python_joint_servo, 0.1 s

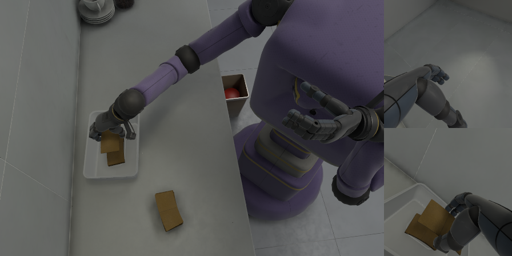R joints 41 34 -12 86 8 -94 50, 580 -468 125, -1 0 -100, 65 -76 0, 58, tips 17 4 105, 26 78 107, 7 78 107. L joints 54 -9 -25 135 18 -73 92, 405 -32 558, 13 -99 10, -94 -15 -31, 83, tips 17 11 104, 26 -92 107, 7 -92 107. Torso joints 346. Camera 746 -11 1033, -34 -27 -90, -62 79 0
right.servo_j([0.715, 0.595, -0.207, 1.508, 0.136, -1.632, 0.874])
right.gripper.move(0.058)
right.move_thumb(0.017, 0.004, 0.105)
right.move_index(0.026, 0.078, 0.107)
right.move_middle(0.007, 0.078, 0.107)
left.servo_j([0.944, -0.164, -0.439, 2.357, 0.323, -1.273, 1.607])
left.gripper.move(0.083)
left.move_thumb(0.017, 0.011, 0.104)
left.move_index(0.026, -0.092, 0.107)
left.move_middle(0.007, -0.092, 0.107)
torso.move(0.346)

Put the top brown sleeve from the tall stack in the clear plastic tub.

right.servo_j([0.700, 0.591, -0.209, 1.492, 0.139, -1.596, 0.866])
right.gripper.move(0.043)
right.move_thumb(0.017, 0.008, 0.105)
right.move_index(0.026, 0.075, 0.107)
right.move_middle(0.007, 0.076, 0.107)
